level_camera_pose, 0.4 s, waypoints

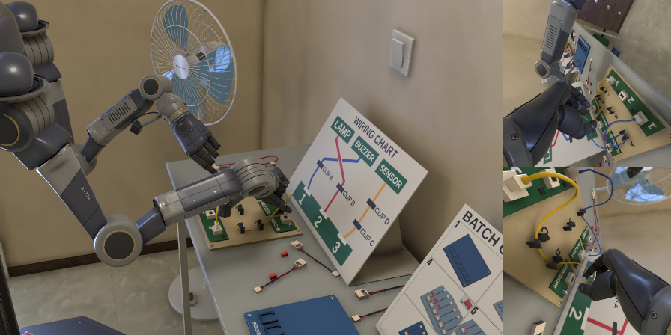R 89 757 1180, 63 75 19, -29 0 96, 3, tips 14 34 125, 16 59 126, 6 44 65, -10 42 58, -21 41 52. L -95 674 1232, 56 81 16, -28 0 96, 18, tips 15 -24 124, 15 -70 126, 6 -44 74, -10 -40 66, -22 -39 60. Base. Camera 814, 0 48 88, 100 -1 0
R522689545563575519471500596003t500500500i500500500m500500500r500500500l500500500 L476668558556581516472500596018t500500500i500500500m500500500r500500500l500500500 B500500500

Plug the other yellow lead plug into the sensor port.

R522690545563575519471500596000t501508498i501492497l500501499 L483668571556581516472500596018t500499500
